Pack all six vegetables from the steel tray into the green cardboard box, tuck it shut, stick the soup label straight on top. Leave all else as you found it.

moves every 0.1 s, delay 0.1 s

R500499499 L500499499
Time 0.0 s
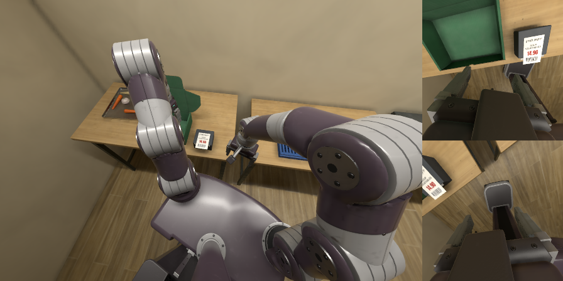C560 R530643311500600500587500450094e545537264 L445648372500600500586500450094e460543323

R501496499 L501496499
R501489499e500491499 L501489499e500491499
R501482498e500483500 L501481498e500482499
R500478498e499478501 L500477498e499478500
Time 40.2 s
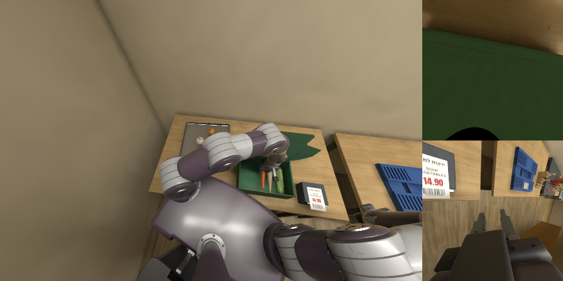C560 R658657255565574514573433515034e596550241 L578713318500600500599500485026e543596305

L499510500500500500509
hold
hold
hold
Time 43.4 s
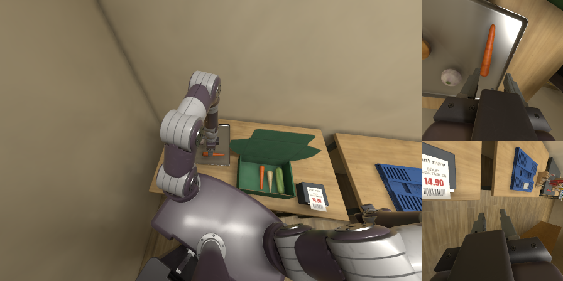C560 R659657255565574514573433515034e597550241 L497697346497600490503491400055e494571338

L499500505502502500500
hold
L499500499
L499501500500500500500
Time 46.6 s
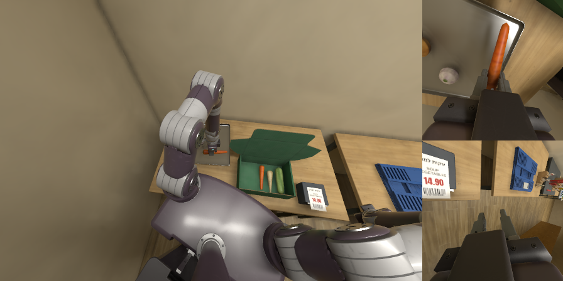C560 R659657255565574514573433515034e597550241 L500694341497600495511495401025e497568334

L524492448498473507500
L532494454501473506500
L541495464504473502500
L549497474507472499500
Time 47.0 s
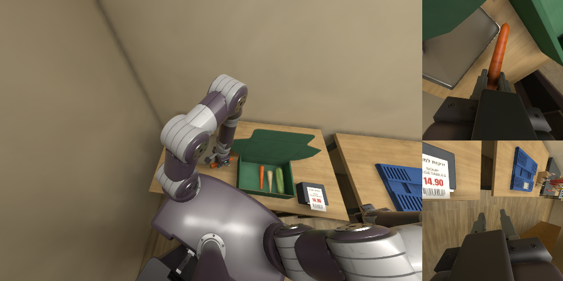C560 R659657255565574514573433515034e596550241 L508691322491599491543496410025e512564320

L555498484507472495500
L559498490506472493500e520501472
L558498492504472494500e519504477
L558498492502472496500
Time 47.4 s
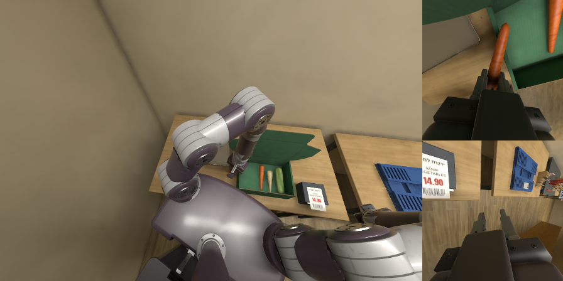C559 R659657255565574514573433515034e596549242 L533690312497600498578502438025e524563307

L558498491501473498500
L556499491500474499500
L544499493500479499500
L529499495500486499500
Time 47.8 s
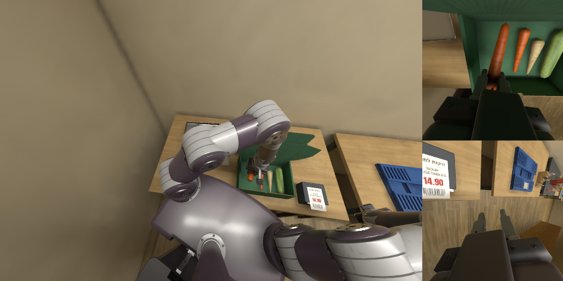C559 R659657255565574514573433515034e596550242 L557689309499600500596501472025e532567300

L514499497500493499500
hold
hold
hold
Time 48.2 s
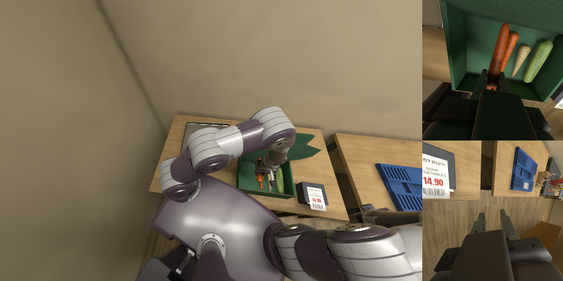C559 R658657255565574514573433515034e596549242 L565689308500600500599500485025e535569298

L499510500
L500523500
L499538500
L499547500
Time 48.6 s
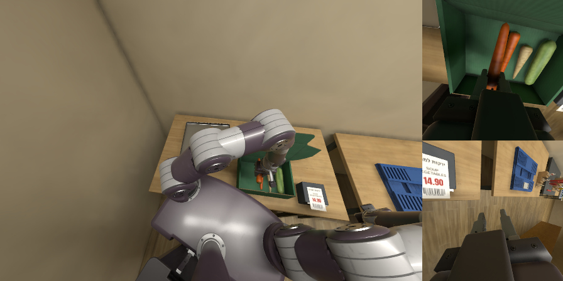C559 R659657255565574514573433515034e596549242 L565694308499600500599501485025e537573299

L499544500
L499534500
L499525499
L498519499500499499510
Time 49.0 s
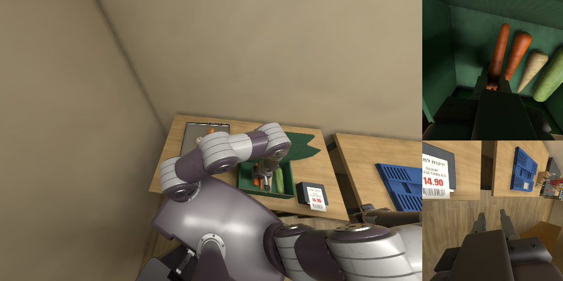C560 R659657255565574514573433515034e596549241 L565710308499600500599501485025e542589300

L498510500500499499509
L499502500
hold
hold
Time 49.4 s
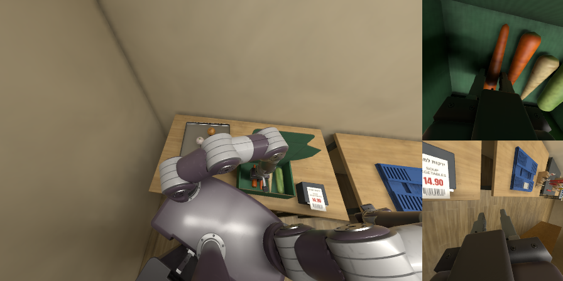C560 R659657255565574514573433515034e596549242 L565717308500600500599500486034e543594301

hold
L498489500
L498476500
L499457500
L496444500500501500503
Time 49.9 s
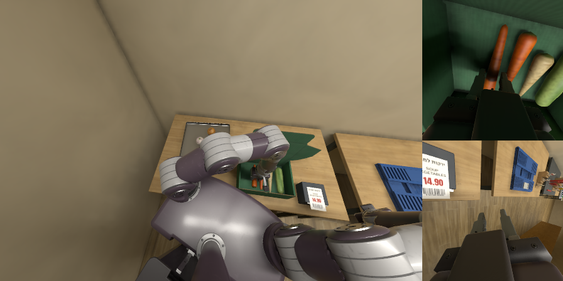C560 R659657255565574514573433515034e596549242 L565714308500600500599500486034e542589301

L482444503500504500500
L463456507500507501508
L446476511500511501500
L435492514499515502506
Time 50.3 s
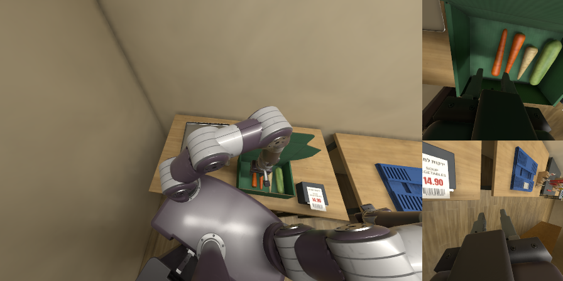C559 R659657255565575514573433515034e596550242 L558691309501600500598499481043e533569301

L429500515497516505500
L428501516494516508506
L432501522493516507500
L436501529493517504506
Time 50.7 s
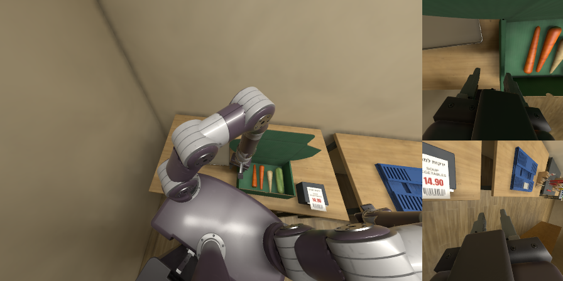C559 R659657255565574514573433515034e596550242 L530690316495600496592503460055e522563311

L442501539495517499500
L450501548499516496506
L460501557504516495500
L468501563507516495505
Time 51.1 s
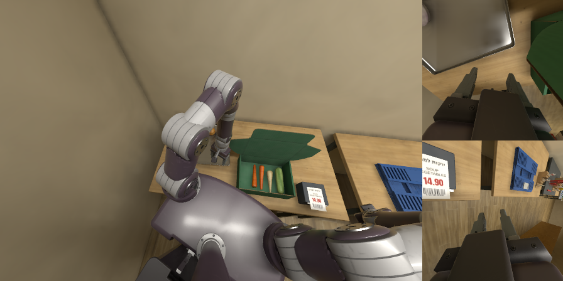C560 R659657255565574514573433515034e596550241 L507690331495599490579498439067e504564328

L476502567507517496500
L482503569506517498506
L490506570504516499500
L496509570502516500506
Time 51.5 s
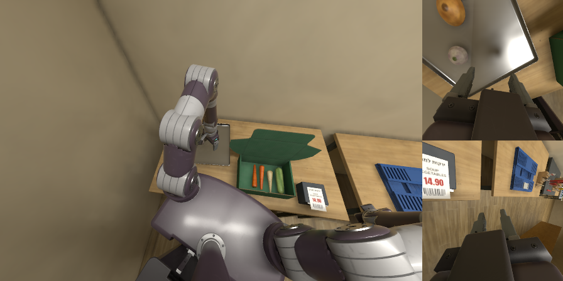C560 R659657255565574514573433515034e596550241 L497691358500600498563498422078e491567340

L503511568501516501500
L508512563501515501500
L509509548502512500500
L507506532502508500500
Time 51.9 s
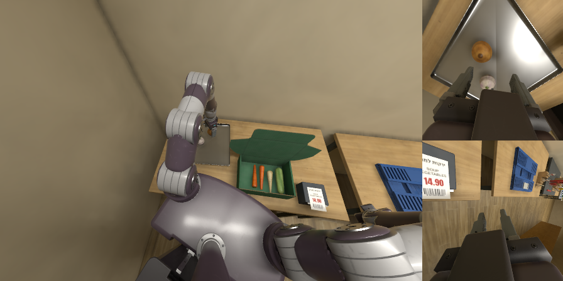C560 R659657255565574514573433515034e596550241 L497695383500600498546499411084e489580349

L504502516502504500500
L501500505501502500503
hold
hold
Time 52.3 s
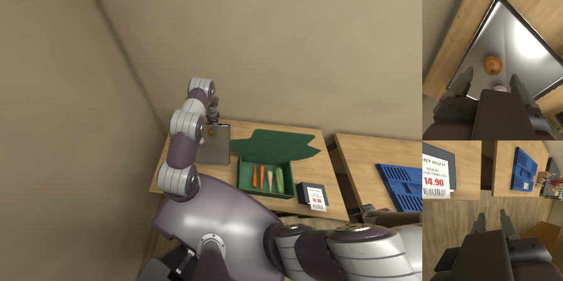C560 R659657255565574514573433515034e596549241 L499697395500600500536500407085e490585352

hold
hold
hold
L499509498
L499519497
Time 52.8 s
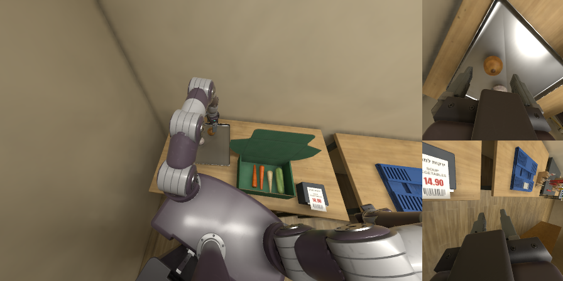C560 R659657255565574514573433515034e596549241 L499698395500600500536500407087e490586352

L499528497
L499531498
L499528499
L499522499
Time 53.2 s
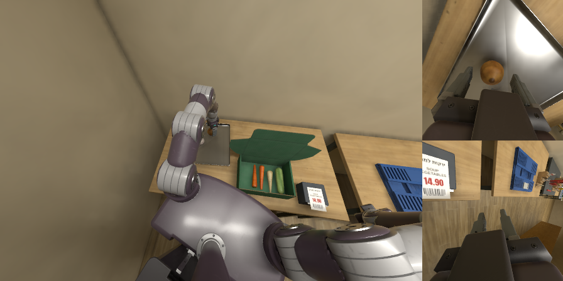C560 R659657255565574514573433515034e596549241 L499710394500600499536499407087e490594354

L500512499
hold
hold
L499499499500500500469
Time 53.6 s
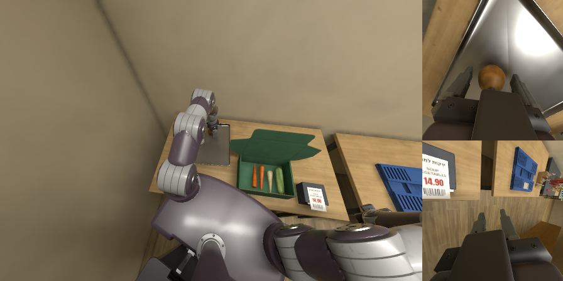C560 R659657255565574514573433515034e596549241 L499715394500600500536500407087e490600354

hold
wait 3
L499499500500500500493
L499499500500500500504
hold
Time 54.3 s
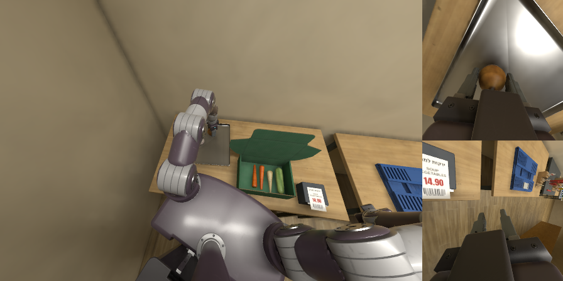C560 R659657255565574514573433515034e596549241 L499715394500600500536500407061e490600355

hold
L500499499
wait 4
L499489499
L499476499
L498457495
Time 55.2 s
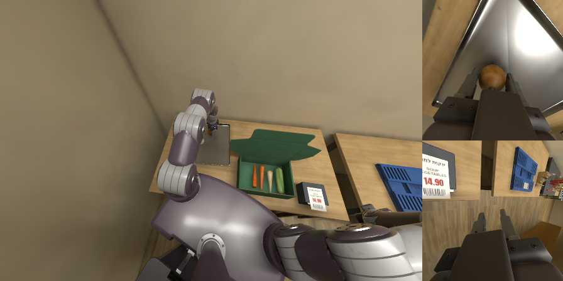C560 R659657255565574514573433515034e596550241 L499714394500600499536500407061e490599354

L495445488
L487450470500502500500
L480464451500505500500
L477478438499507500500
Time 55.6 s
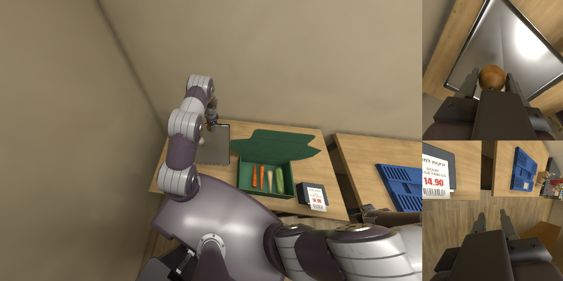C560 R659657255565574514573433515034e596549241 L498696391500600501536501407061e488579349

L479487433498508500500
L485493431496508501500
L493496429494508501500
L500498426490508502500
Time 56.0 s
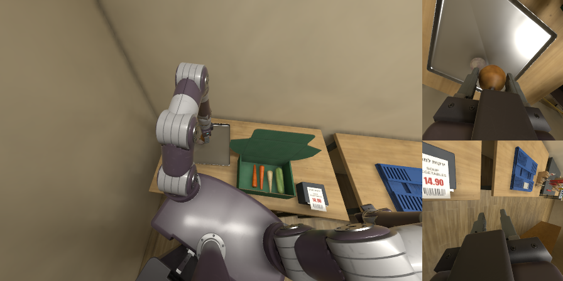C560 R659657255565574514573433515034e597550241 L489688362500600500525500403061e485564339

L505499425487508504500
L511499427486507506500
L518498431488508507500
L532498442494508507500
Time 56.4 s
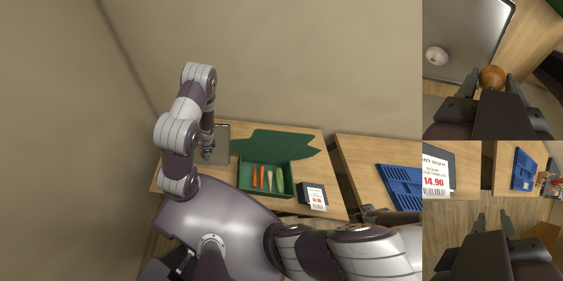C560 R659657255565574514573433515034e596550241 L491687332493599485515486402061e492561332

L546499457501508506500
L559499478506508500500
L567499496509508493500
L570499508509508488500
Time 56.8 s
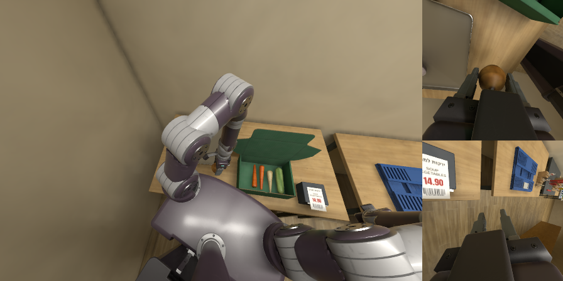C559 R659657255565574514573433515034e596550242 L510687314483598487504487401061e514561317

L570499513508508487500
L569498515505507490500
L565498514503507494500
L550498510501506496500
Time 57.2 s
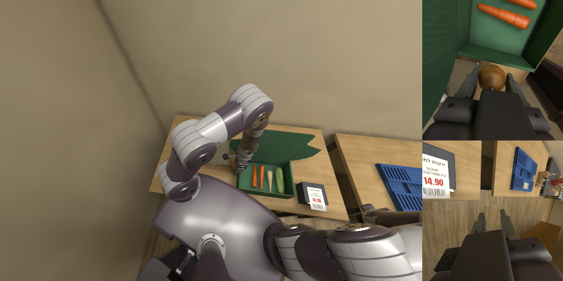C560 R659657255565574514573433515034e596549242 L539687319497600499492498400061e523562309

L533499506501504498500
L516499503
hold
hold
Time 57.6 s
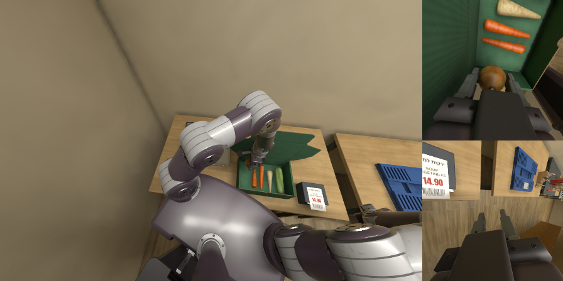C560 R659657255565575514573433515034e595549241 L554687322499600500486500401061e528566308

hold
L499510500
L499522500
L499538500
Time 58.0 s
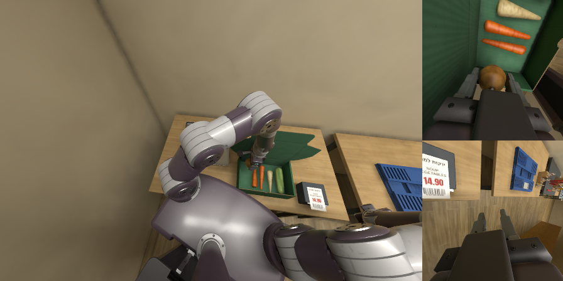C559 R659657255565574514573433515034e596550242 L555688322500600500486500401061e529567308

L499547500
L498544499
L498534499500500499500
L499524499
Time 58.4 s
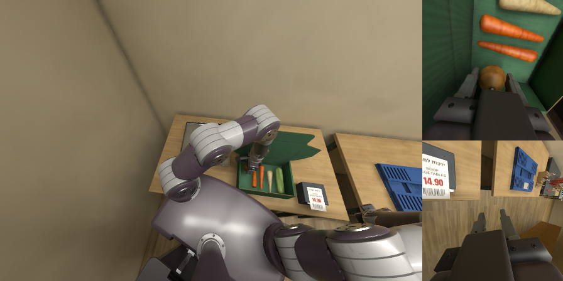C560 R659657255565574514573433515034e596549241 L554706322499600500486500401061e534582311

L499518500500500499510
L499510500500500500509
hold
hold
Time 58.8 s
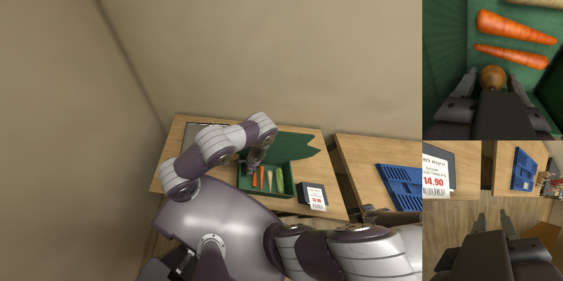C560 R659657255565574514573433515034e596549241 L554714322500600500486500401070e536590312

L498499499
hold
hold
L499499500
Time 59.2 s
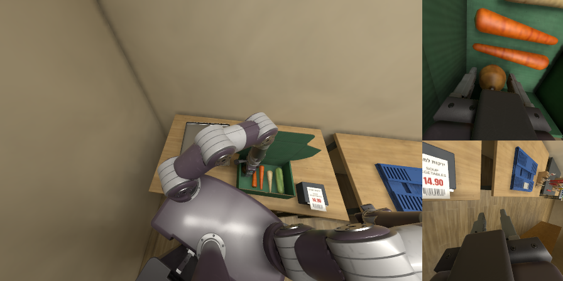C560 R659657255565574514573433515034e596550241 L554714322500600500486500401070e536590312

hold
L499498500
L499490499
L499478499
L498460500
L495448499
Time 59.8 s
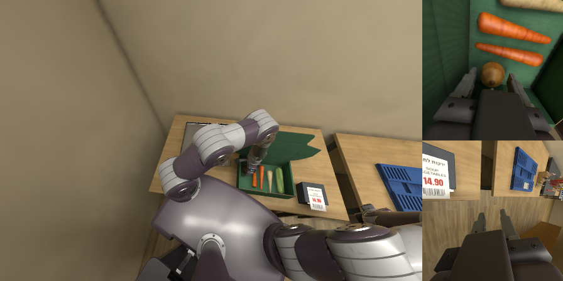C560 R659657255565574514573433515034e596549241 L554708322500600500486500401070e535586312

L479450496500498500500
L460462493500495500503
L444480490498493502500
L436494489497492505500
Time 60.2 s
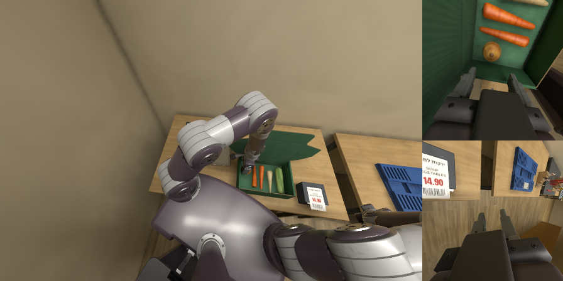C559 R659657255565575514573433515034e596550242 L546691321500600500489500401073e526567309

L432500491495491508500
L431501496493491510504
L436501512493491507500
L445501529495491502500
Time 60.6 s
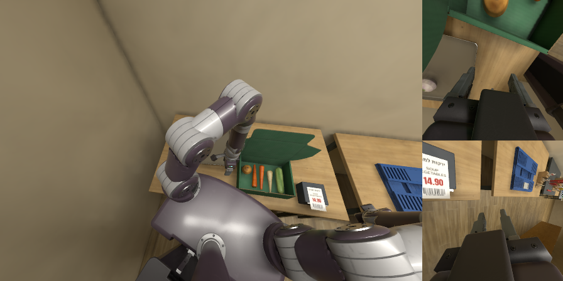C559 R659657255565574514573433515034e596550242 L520690317492599493502493400077e517563315

L462501547501491497500
L477501560506491495505
L485502566509491495500
L485503567509491496500
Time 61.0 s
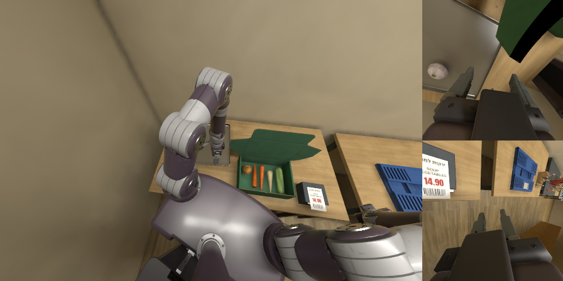C560 R659657255565574514573433515034e597550241 L503690338497600492516493402082e501564330

L478505563507491498500
L470508559504491500503
L461512552502491501500
L457513544501492501500
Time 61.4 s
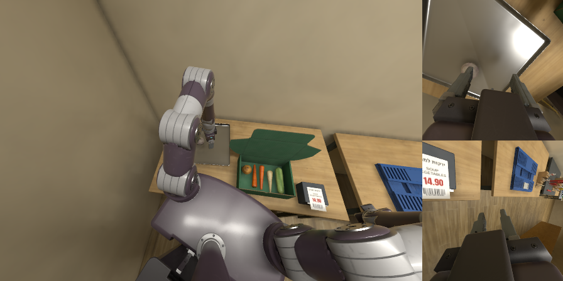C560 R659657255565574514573433515034e596550241 L493693364500600499529499404085e489569340

L464511530501494500500
L475507517501496500500
L487503507
L495500502501499501500
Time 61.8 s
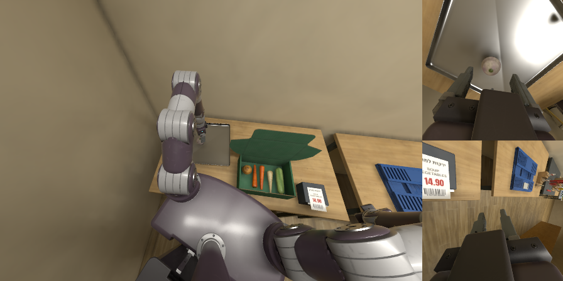C560 R659657255565574514573433515034e597549241 L480697375501600499536499407085e479575347

hold
hold
hold
hold
L499509498
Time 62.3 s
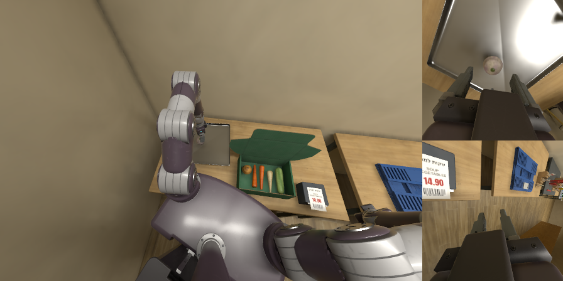C560 R659657255565574514573433515034e596550241 L480697375500600500537500407085e478576347

L499519497
L499528496
L499532498
L499530499
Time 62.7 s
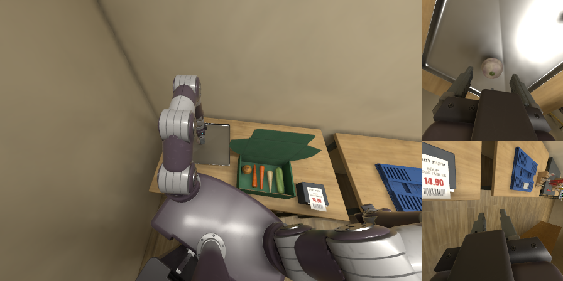C560 R659657255565574514573433515034e596550241 L480705375500600500537500407085e478582350

L499523499
L499512499
hold
hold
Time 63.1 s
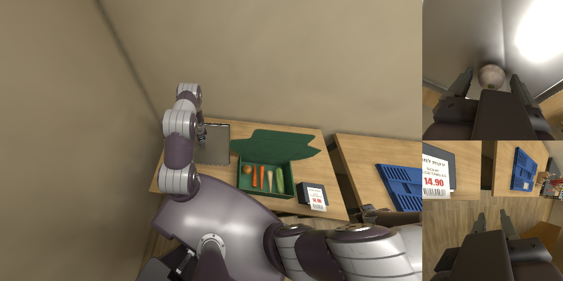C560 R659657255565574514573433515034e596550241 L479715374500600500537500407085e478591352

L500499499500500500471
hold
hold
hold
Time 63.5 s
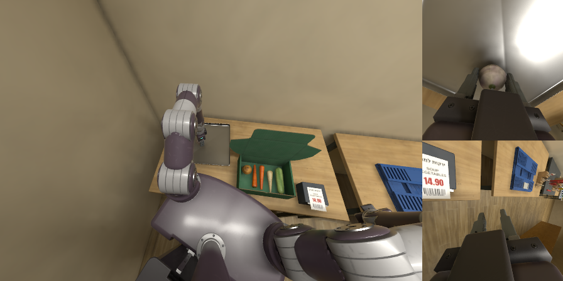C560 R659657255565574514573433515034e596550241 L479715374500600500537500407061e478591352

hold
L499499499501500500493
L499499499501500500504
L500499499500500500500
hold
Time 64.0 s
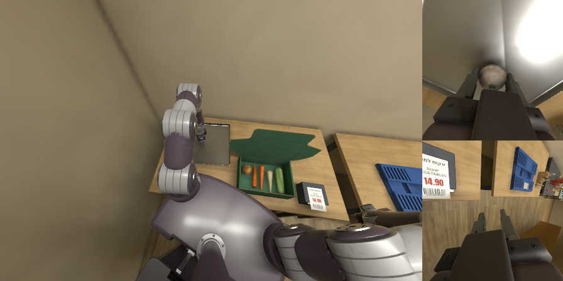C560 R659657255565574514573433515034e596550241 L479715374500600500537500407061e478591352

hold
L499499500
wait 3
L500489499
L500476498
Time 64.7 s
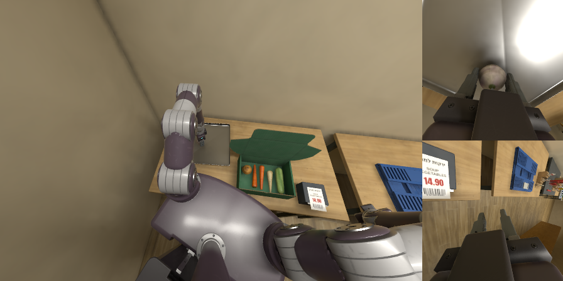C560 R659657255565574514573433515034e596550241 L479715374500600500537500407061e478591352

L501458495
L505446488
L513452469499504500500
L521468451499507500500
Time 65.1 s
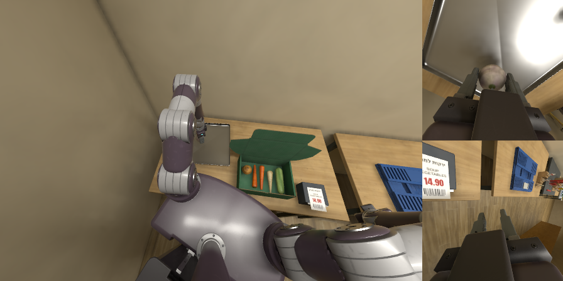C560 R659657255565574514573433515034e596549241 L480699372500600501537501407061e479576347

L526482440497509500500
L529490436494510501500
L530494435492510503500
L532495435491510504500
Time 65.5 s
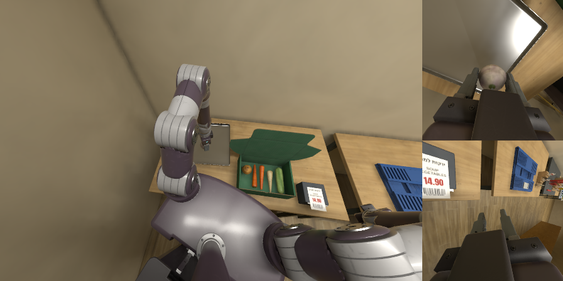C560 R659657255565574514573433515034e596550241 L489690353499600499527499404061e488564336

L536495439493510504500
L541495444496510503500
L547496451500510501500
L553497458502510499500
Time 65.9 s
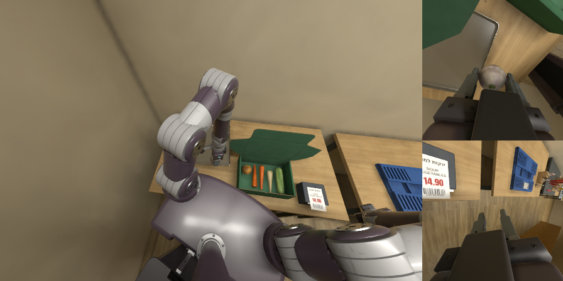C560 R659657255565574514573433515034e596550241 L506688325491599491511492401061e506561323

L558498465504510496500
L562498470504510493500
L563498474503510492500
L560498476502509494500
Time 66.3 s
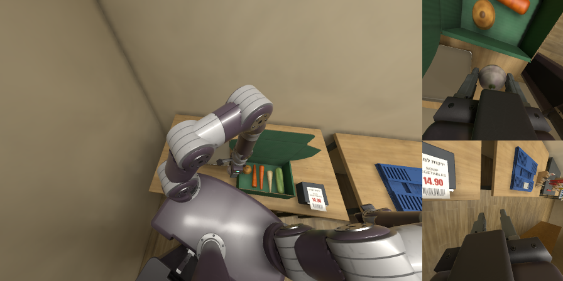C559 R659657255565574514573433515034e596550242 L530687310494600498496498400061e522561305

L547498481501507496500
L531499487500504498500
L514499494
L504499498499501499500
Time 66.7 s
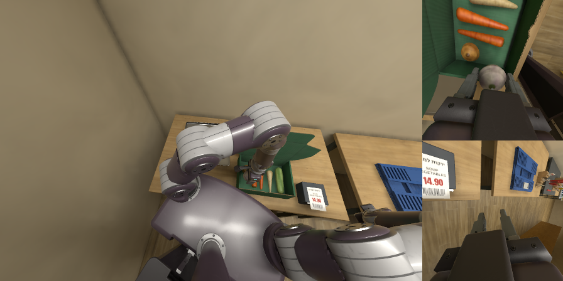C559 R659657255565574514573433515034e596550242 L549687303499600501487500401061e529563296

hold
hold
L499510500
L499523500
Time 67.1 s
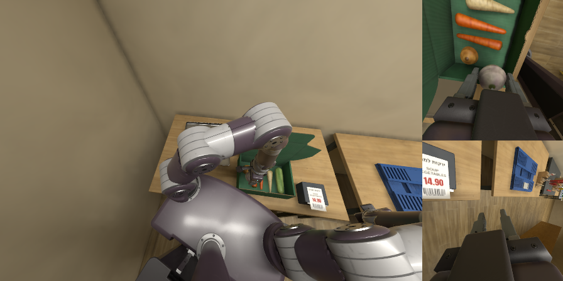C560 R659657255565574514573433515034e596549242 L552687302500600500486500401061e529563296

L499537500
L500546500
L499544499500500500500
L498535499500500501500
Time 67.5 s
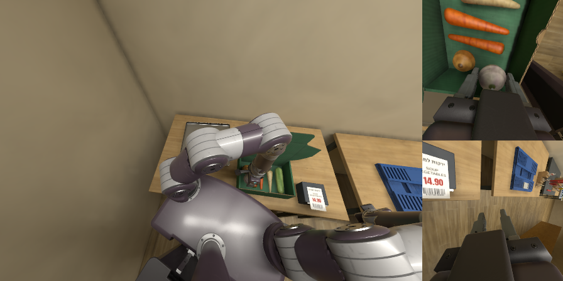C559 R659657255565574514573433515034e596550242 L552702302499600499486499401061e536576298

L498525499500500501500
L499518500500500501510
L499509500500500500509
hold
